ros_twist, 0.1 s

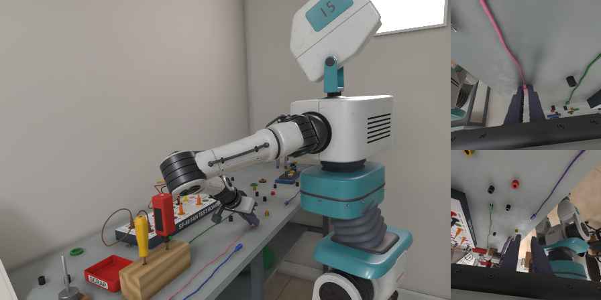R 430 -205 1005, -37 60 -71, -85 -52 0, 24. L 324 115 867, 11 -70 -71, 99 15 0, 11. Base. Camera -402 911 1324, 72 -67 -17, -69 -73 -6

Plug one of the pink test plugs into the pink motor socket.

right_twist: {linear: {x: 0.000, y: 0.000, z: 0.000}, angular: {x: 0.00, y: 0.00, z: 0.00}}
right_gripper: {position: 0.024}
left_twist: {linear: {x: 0.007, y: -0.029, z: 0.120}, angular: {x: 0.00, y: 0.00, z: 0.00}}
left_gripper: {position: 0.000}
cmd_vel: {linear: {x: 0.000, y: 0.000}, angular: {z: 0.00}}
